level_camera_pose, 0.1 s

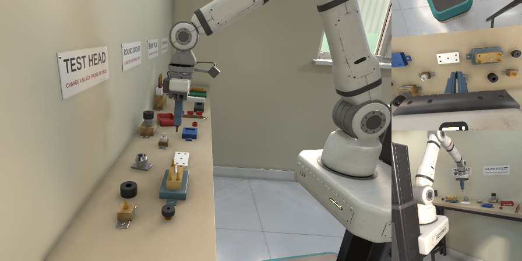R -38 235 708, -4 100 0, -4 0 -100, 5. Base. Camera 378, 2 35 94, 100 -5 0
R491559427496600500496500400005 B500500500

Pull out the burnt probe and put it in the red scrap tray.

R488559441493600500496500400000
